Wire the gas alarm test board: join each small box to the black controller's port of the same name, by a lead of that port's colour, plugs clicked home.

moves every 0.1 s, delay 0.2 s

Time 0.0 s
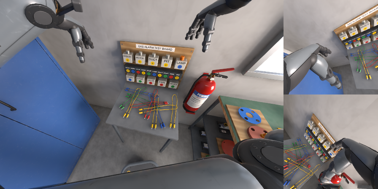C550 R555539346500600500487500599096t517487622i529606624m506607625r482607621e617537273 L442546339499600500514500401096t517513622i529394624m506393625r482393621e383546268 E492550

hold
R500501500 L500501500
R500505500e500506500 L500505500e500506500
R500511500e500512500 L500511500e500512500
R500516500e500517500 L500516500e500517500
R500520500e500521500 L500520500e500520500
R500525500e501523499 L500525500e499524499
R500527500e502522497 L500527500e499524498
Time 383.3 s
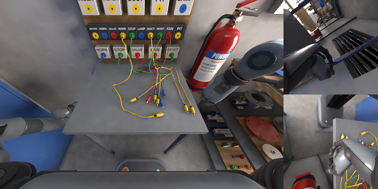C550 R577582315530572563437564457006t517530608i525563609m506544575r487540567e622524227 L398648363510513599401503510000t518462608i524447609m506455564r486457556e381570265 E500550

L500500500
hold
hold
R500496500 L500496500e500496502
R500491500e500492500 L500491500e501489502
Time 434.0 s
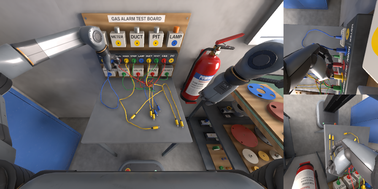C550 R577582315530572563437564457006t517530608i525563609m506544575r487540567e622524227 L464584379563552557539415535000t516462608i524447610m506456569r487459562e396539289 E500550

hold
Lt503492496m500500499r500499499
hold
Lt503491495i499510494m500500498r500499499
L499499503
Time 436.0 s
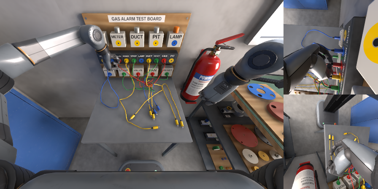C550 R577582315530572563437564457006t517530608i525563609m506544575r487540567e622524227 L463584380563553558539415536000t514461608i524447609m506455564r486458557e397539289 E500550

hold
L502499503
L504499506
L503498508
L502498510
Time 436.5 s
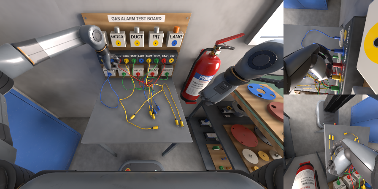C550 R577582315530572563437564457006t517530608i525563609m506544575r487540567e622524227 L464584381563553557539415536000t514461608i524447609m506455564r486458557e398539290 E500550

hold
hold
L501499506
L501499504
L501499503
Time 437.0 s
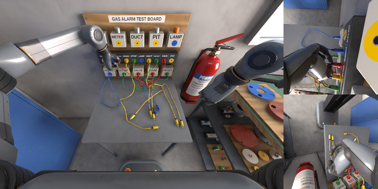C550 R577582315530572563437564457006t517530608i525563609m506544575r487540567e622524228 L464584381563553557539415536000t515461608i524447609m506455564r486458557e398539291 E500550

L501499502
L501499502
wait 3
Lm500500499
Lt504492494i499509493m500500502r500501502
Lt503502499i500498498m500500506r500502506
Lt503509501i501491499m500501510r500502508
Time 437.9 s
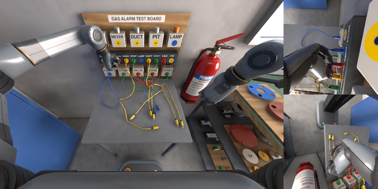C550 R577582315530572563437564457006t517530608i525563609m506544575r487540567e622524227 L464584381563553557539415536000t515461608i524447609m506455564r486458557e397539290 E500550

Lt503510501i501490500r500502507
Li501490501m500500505r500500504
Li500493501r500500502
Lt500501500m500500501
hold
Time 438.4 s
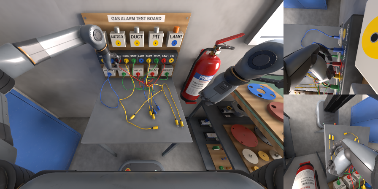C550 R577582315530572563437564457006t517530608i525563609m506544575r487540567e622524227 L464584381563552557539415535007t518470608i525437609m506456574r487460566e397539290 E500550

Lt500499500
L499500499i500501500
L497498496i500502500
L494495493i500502500
L491493486i500502500
L489491478e484490482
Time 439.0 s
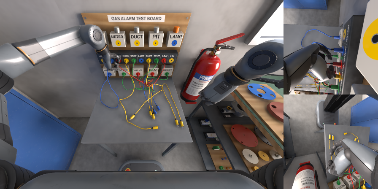C550 R577582315530572563437564457006t517530608i525563609m506544575r487540567e622524227 L463583380563552557539415535007t518470608i526435609m506456575r487460567e396539288 E500550

L488490469i500501500
R497500500499500501500 L486489462500497501500i500501500
R488499504498502502500 L481492458498487502500
R477501508496505505500 L476494458497478503500
R468508512493508509500 L473497460496472503500
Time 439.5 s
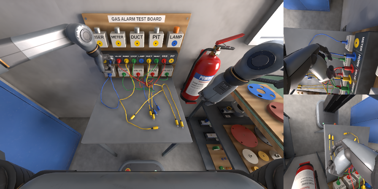C550 R576582315529573562436563456006t517530608i525563609m506544575r487540567e622524230 L456579364559553560538415537006t518470608i525437609m506456575r487460567e385533274 E500550

R463515515490511511500 L473499464496469502500
R460520516486514513500 L473500467496467500500
R459523517483516514500 L473500469497466497500
R460525517481517513500 L473501470497466495500
R462526516480517512500 L473502471496467493500
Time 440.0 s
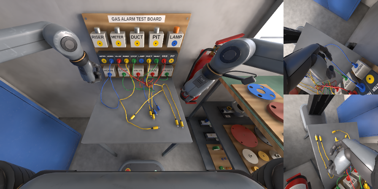C550 R556590322524588540417540461006t517530608i525563609m506544575r487540567e621531257 L440578344518559579512419558006t518470608i525438609m506456575r487460567e379528257 E500550

R463529516480517511500 L472502472496467491500
R464530516480517510500e480522539 L471502473496469490500
R467531514480516508500 L471502473496472489500
R470531513481514506500 L471503474496474488500
R475531511485511504500 L472503476497479489500
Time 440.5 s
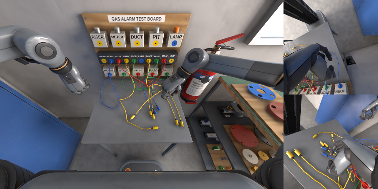C550 R535606330511599497402510482006t517530608i525563609m506544575r487540567e611544280 L423579328480565574463426556006t518470608i525438609m506456575r487460567e376526238 E500550

R481530509489508503500 L475503479498484491500e504499465
R489526505494505502500 L478503482498491495500
R494522502498502501500 L483502485499497498500
R497512501 L490501491
R499503501500500500500
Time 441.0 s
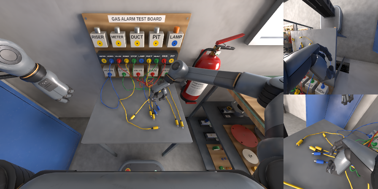C550 R524621333503596473400502496006t517530608i525563609m506544575r487540567e603555289 L409582316470572563436436543006t518470608i525438609m506456575r487460567e378525220 E500550

hold
R501500500
hold
hold
R502504497500501500500
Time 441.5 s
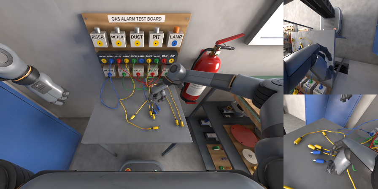C550 R523624334502596472400502496006t517530608i525563609m506544575r487540567e602555289 L407582315470572563436436543006t518470608i525438609m506456575r487460567e379524219 E500550

R505511493500503500500
R505515492500503500500
R503514494
R501511497
R500510499
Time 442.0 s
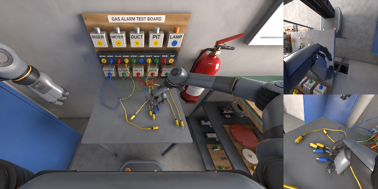C550 R525628331502596472400502500006t517530608i525563609m506544575r487540567e604557288 L407582315470572563436436543006t518470608i525438609m506456575r487460567e378524219 E500550

R500507499
R500504499
Rt500501500i500496500
R500503499500500500500t500503501i500495500
Ri500495500
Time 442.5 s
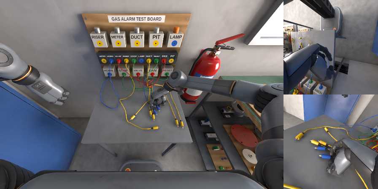C550 R525632331501596473400501500006t517531607i525562609m506544575r487540567e604558288 L407582315470572563437436543006t518470608i525438609m506456575r487460567e379524219 E500550

Rt500503501i500495500
Ri500499500
Rt500502499i500496498
Rt501508496i499490494m500500497r500500497
Rt502513494i499486491
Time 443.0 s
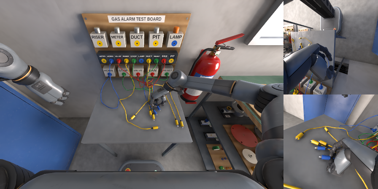C550 R525631331501596473400501500001t518533607i525557610m506544575r487540567e604558288 L408582315470572563437436543006t518470608i525438609m506456575r487460567e379524219 E500550

R500501500t502513494i499487492m500500497r500500497
R500497500m500500497r500500497
R500491499t502509497i499490494m500500497r500500497
R500482499t502505499i500493497m500500497r500500497
R501476499t501504500i499494498m500500497r500500497
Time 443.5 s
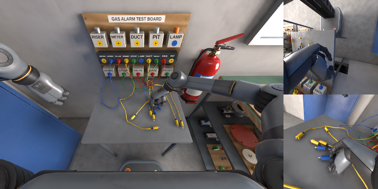C550 R525631330501596473400501500000t517537605i524553608m506544571r487540563e605558287 L408582315470572563436436543006t518470608i525438609m506456575r487460567e379524219 E500550

R501475498m500500497
R501478498i500493496m500500497r500501497
R500487498t502506498m500500497
hold
Rm500501498r500501499
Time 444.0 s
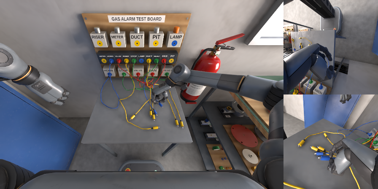C550 R526619330501596473400501500000t516536607i524552609m506544566r487541558e607552286 L408582315470572563436436543006t518470608i525438609m506456575r487460567e379524219 E500550

hold
R500498501501499500500
R497489502506493501500
R493480504512487501500
R489478506517481501500
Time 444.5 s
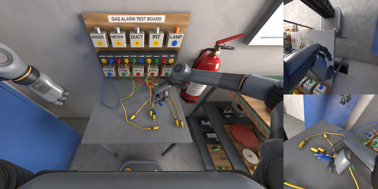C550 R525618330502597474400501498000t516536607i524552609m506545564r487542557e607552286 L408582315470572563437436543006t518470608i525438609m506456575r487460567e379524219 E500550

R487480508520476501500
R485481510522473502500
R486483511522472502500
R487485510522472501500
R487486511522471500500
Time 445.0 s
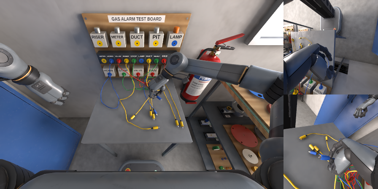C550 R519607336502599511410507458000t517536607i524552609m506545564r487542557e603547289 L408582315470572563436436543006t518470608i525438609m506456575r487460567e379524219 E500550

R487487511522471499500
R488488512521471499500
R489489513520471499500
R489489514520470498500
R489489515520470498500e491493506
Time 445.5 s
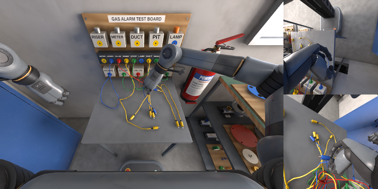C550 R511600343486587547444533424000t517536607i524552609m506545564r487542557e599545293 L408582315470572563436436543006t518470608i525438609m506456575r487460567e379524219 E500550

R489490516520470497500
R489491518520469496500t502507497i500492495r500501499 L500500500
R489491519519469495500i500493496
R489490522518469495500t502506498
R489491523517470495500
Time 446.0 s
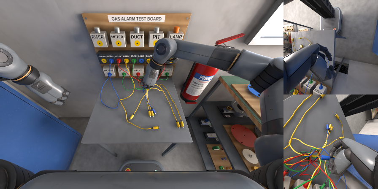C550 R504594353458568560494564424000t516536607i524552609m506545564r486542557e593542297 L408581315470572563436436543006t518470608i525438609m506456575r487460567e379524219 E500550

R489493524516472494500
R490493525514476494500
R491494527510483496500t502508497i499492496
R492496528506490498500t502507497i500493496
R494499526503496499500
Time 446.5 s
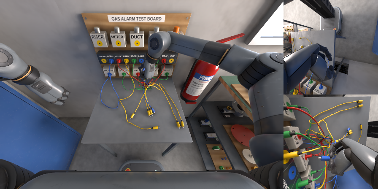C550 R498589366435557550535581453000t516536607i524552609m506545564r486543556e585542301 L408582315470572563437436543006t518470608i525438609m506456575r487460567e379524219 E500550

R497500521
R499500511
R500500503
hold
hold
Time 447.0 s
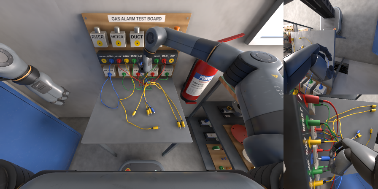C550 R496588376433557548539582458000t516536607i524552609m506545564r486543556e579543304 L408582315470572563436436543006t518470608i525438609m506456575r487460567e379524219 E500550

R499501505498502502500
R498501510497504503500
R498501510497503502500
R499500508499502501500
R500499505
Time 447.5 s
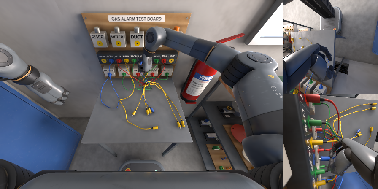C550 R495589379433556549535582454000t516536607i524552609m506545564r486543556e576544305 L408582315470572563436436543006t518470608i525438609m506456575r487460567e379524219 E500550

R501498503
R503498501502501500500t502508497i499492496
R504497501503502500500
R506496501503502500500t503509496i499491494
R506495500503503500500t503511495i499488492
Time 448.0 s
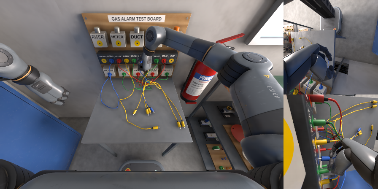C550 R496588381434555551534582454000t516537607i524552609m506545564r486543556e577544305 L408582315470572563436436543006t518470608i525438609m506456575r487460567e379524219 E500550

R506495500503503499500t504512494i499487491
R506494501504502499500t504513493i499485489
R504496501503502500500t505514493i499483488
R502497501
hold
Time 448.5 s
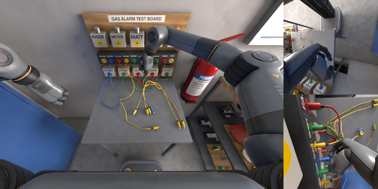C550 R498586381437553557533584457000t515539606i524553611m506545564r486543556e580542303 L408582315470572563436436543006t518470608i525438609m506456575r487460567e379524219 E500550

hold
R501496503
R501494505
R501494507
R501495510501500500500
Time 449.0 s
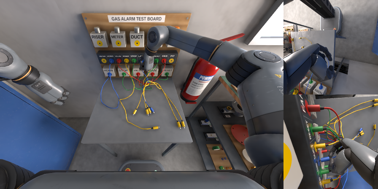C550 R499586381437553557532584457000t515540606i524554611m506545564r486543556e580542303 L408582315470572563436436543006t518470608i525438609m506456575r487460567e379524219 E500550

R501496511
R501496511
R500496511
R499497510
R498497509
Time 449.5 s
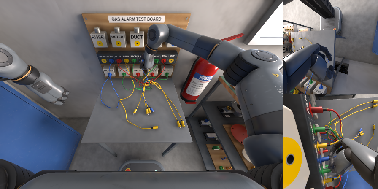C550 R499585383437554557532584456000t515541606i525555612m506545564r486543556e578542305 L408581315470572563437436543006t518470608i525438609m506456575r487460567e379525219 E500550

R499498508
R500498505
R502498501
R502498500
R501498499
